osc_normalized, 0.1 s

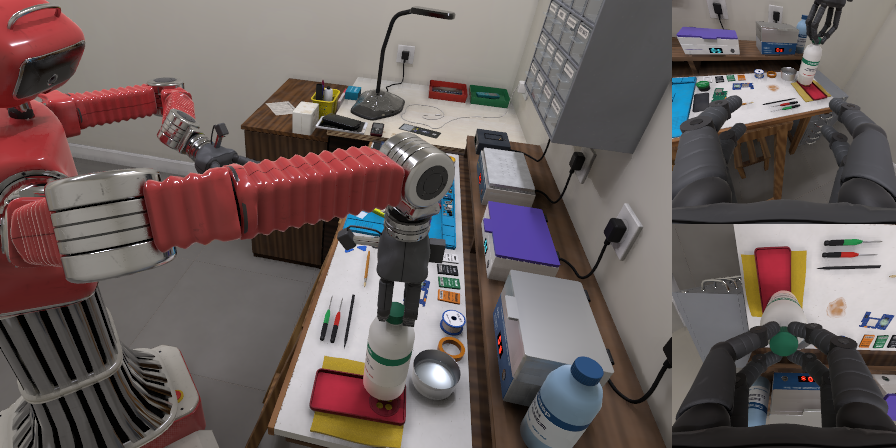R 486 -612 970, 3 -4 -100, 67 74 -1, 8, tips 19 -12 145, 18 12 145, -18 11 145, -18 -10 145. L 438 -198 961, 34 -89 -31, -91 -39 11, 99, tips 18 59 149, 18 -56 149, -18 -56 149, -18 56 149. Camera 139 -928 1446, 47 66 -58, 84 -54 6

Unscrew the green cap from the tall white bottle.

[-0.003, 0.136, -0.002, 0.000, 0.000, 0.000, 1.00, 0.000, 0.000, 0.000, 0.000, 0.000, 0.000, 0.000, 0.000, 0.000, 0.000, 0.000, 0.000, 0.004, -0.101, -0.056, -0.049, -0.069, -0.055, -0.69, 0.000, -0.017, 0.000, 0.000, 0.000, 0.000, 0.000, 0.000, 0.000, 0.000, 0.000, 0.000]
